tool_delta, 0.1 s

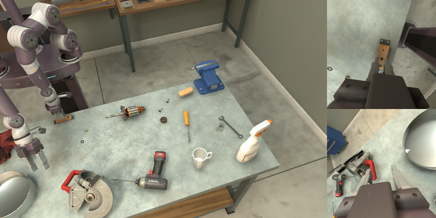R -562 935 437, 27 81 -52, -94 34 4, 56. L -616 1065 813, 0 100 0, -30 0 95, 17. Base. Camera 2007, -3 78 62, 100 3 0

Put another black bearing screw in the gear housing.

R500500500500500500500 L500500510500500500500 B500500500
